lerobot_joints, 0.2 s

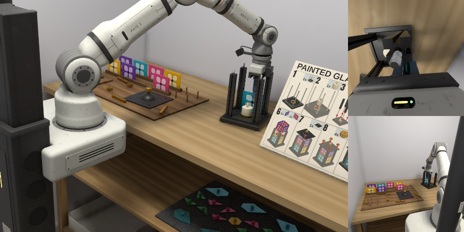R joints 22 49 72 0 59 -126, 673 -249 91, 0 0 -100, 97 23 0, 16. Torso joints 508. Base. Camera -669 -1005 626, 70 60 -39, 67 -74 6
{"j1.pos": 22.2, "j2.pos": 48.7, "j3.pos": 72.4, "j4.pos": 0.2, "j5.pos": 58.9, "j6.pos": -125.6, "grip.pos": 15, "t1.pos": 508.3, "forward.pos": 0.0, "left.pos": 0.0, "turn_left.pos": 0.0}

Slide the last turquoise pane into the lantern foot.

{"j1.pos": 22.2, "j2.pos": 48.7, "j3.pos": 72.5, "j4.pos": 0.2, "j5.pos": 58.9, "j6.pos": -125.7, "grip.pos": 15, "t1.pos": 508.3, "forward.pos": 0.0, "left.pos": 0.0, "turn_left.pos": 0.0}
